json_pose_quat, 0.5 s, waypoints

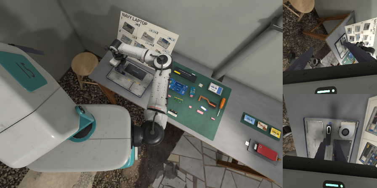R 521 -75 50, 1 0 -100, 79 -61 0, 24. L 445 368 261, 29 -60 -74, 47 -59 66, 128. Base. Camera 22 -188 940, 32 -3 -95, -2 -100 3
{"right": {"position": [0.521, -0.075, 0.050], "rotation": [0.001, 0.897, 0.442, 0.003], "gripper": 0.024}, "left": {"position": [0.445, 0.368, 0.261], "rotation": [0.354, 0.889, 0.285, 0.049], "gripper": 0.128}, "base": [0.000, 0.000, 0.000]}

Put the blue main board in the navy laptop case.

{"right": {"position": [0.473, -0.258, 0.061], "rotation": [0.001, 0.987, 0.159, -0.002], "gripper": 0.081}}
